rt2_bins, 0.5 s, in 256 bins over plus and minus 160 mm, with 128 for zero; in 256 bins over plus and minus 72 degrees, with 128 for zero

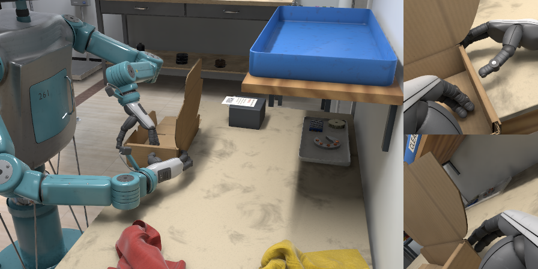R 569 -105 55, -35 93 -14, 94 35 -3, 69, tips 15 5 124, 21 90 126, 4 89 125. L 452 -74 43, -23 -41 -88, -94 -14 31, 71, tips 15 -4 124, 21 -89 125, 4 -89 125. Base. Camera 932 -1092 621, -23 87 -43, 97 26 -1

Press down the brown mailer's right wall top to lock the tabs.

0 128 129 128 128 128 128 68 128 128 128 128 128 128 128 128 128 130 127 147 136 123 123 68 128 128 128 128 128 128 128 128 128 128 128 128
